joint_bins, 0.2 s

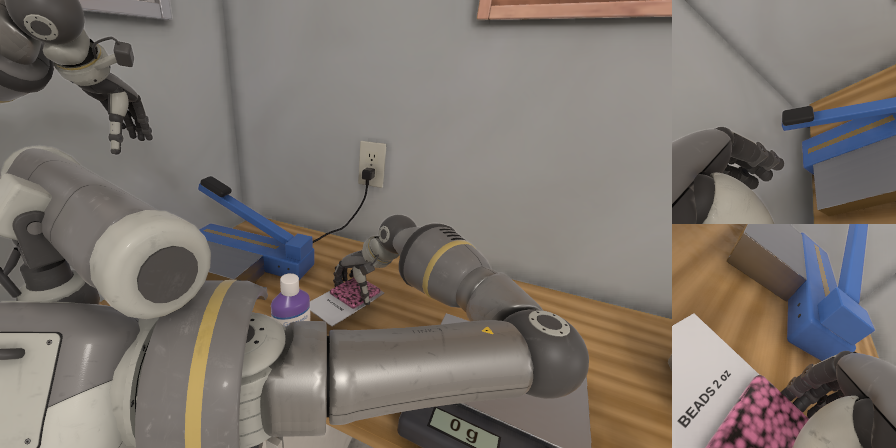R joints 130 90 -85 116 103 -55 -21, 637 -341 856, 1 0 -100, 72 69 1, 74, tips 13 -6 105, 17 81 105, 3 81 105, -11 82 102, -22 73 92. L joints 169 26 -63 105 95 -115 80, 579 39 1196, 0 0 -100, -100 0 0, 81, tips 13 10 103, 18 -89 104, 3 -89 105, -11 -90 102, -24 -88 86. Torso joints 63. Camera -14 -283 1331, 90 -3 -43, -2 -100 2

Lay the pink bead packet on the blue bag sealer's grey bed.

139 126 146 131 124 106 157 187 128 128 128 128 128 128 128 128 128 128 128 128 128 128 128 128 128 128 128 128 128 128 255 128 128 128 128 128 128 128 128 128 128 128 128 128 128 128 128
